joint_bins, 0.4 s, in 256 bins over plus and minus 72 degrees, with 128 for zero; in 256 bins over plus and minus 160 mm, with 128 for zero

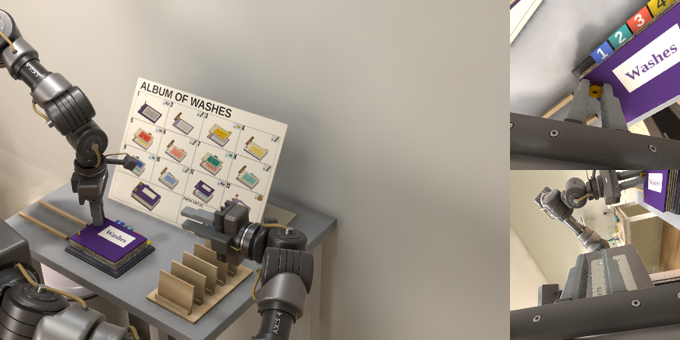R joints 61 60 -46 108 -36 61 -17, 442 -202 212, -28 96 0, 0 0 -100, 20. L joints 125 16 -118 121 -58 20 -32, 438 125 49, 0 0 -100, -69 -72 0, 16. Torso joints 529. Camera -325 -1206 1136, 57 61 -54, 72 -69 -2

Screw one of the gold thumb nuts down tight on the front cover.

128 128 128 128 128 128 128 46 131 127 124 128 133 128 38 0 128
